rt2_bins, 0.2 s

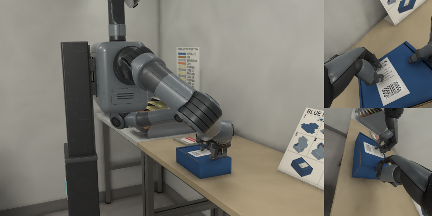R 419 -78 867, 7 15 -99, 40 90 16, 0, tips 35 77 94, 30 111 121, 6 40 65, -13 38 59. L 444 83 888, -8 -1 -100, -98 -15 8, 21, tips 17 -27 123, 25 -63 124, 6 -65 124, -14 -67 121. Base. Camera -170 -1299 1344, 28 94 -18, 96 -29 -2

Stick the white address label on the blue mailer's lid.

0 128 128 128 128 128 128 255 128 128 128 128 128 128 128 128 128 128 128 128 129 136 130 128 128 128 182 128 128 128 128 127 128 128 127 129 128 128 128 128 128 128
